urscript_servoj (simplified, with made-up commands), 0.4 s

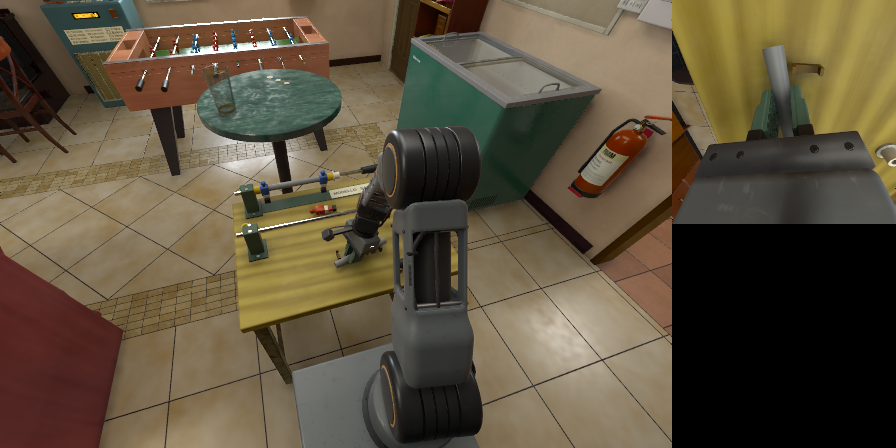R joints 10 32 117 21 39 49, 445 -23 27, -6 25 -97, 97 24 0, 18. Torso joints 407. Camera 16 146 692, 63 -17 -75, -26 -97 0
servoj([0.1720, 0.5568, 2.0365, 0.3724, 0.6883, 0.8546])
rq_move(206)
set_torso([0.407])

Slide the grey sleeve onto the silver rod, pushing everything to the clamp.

servoj([0.2532, 0.5393, 1.9749, 0.3226, 0.7819, 0.8401])
rq_move(254)
